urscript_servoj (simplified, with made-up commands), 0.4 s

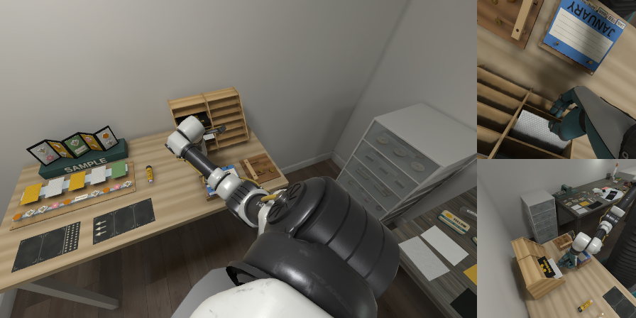R joints 25 21 75 4 -81 -143, 543 -497 98, 65 -60 -47, -35 31 -88, 12, tips 15 33 124, 24 61 126, 6 61 125, -10 40 66, -21 39 60. Torso joints 459. Base. Head -55 48. Camera 38 -69 710, 39 -55 -74, -82 -58 0
servoj([0.4443, 0.3690, 1.3093, 0.0713, -1.4162, -2.5009])
rq_move(222)
set_thumb([0.015, 0.033, 0.124])
set_index([0.024, 0.061, 0.126])
set_middle([0.006, 0.061, 0.125])
set_ring([-0.010, 0.040, 0.066])
set_little([-0.021, 0.039, 0.060])
set_torso([0.459])
set_base([0.000, 0.000, 0.0000])
set_head([-0.9555, 0.8358])

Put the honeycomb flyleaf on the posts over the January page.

servoj([0.5424, 0.3646, 1.1477, 0.0625, -1.3461, -2.5407])
set_index([0.024, 0.062, 0.125])
set_little([-0.021, 0.040, 0.060])
set_base([0.000, 0.000, 0.0001])
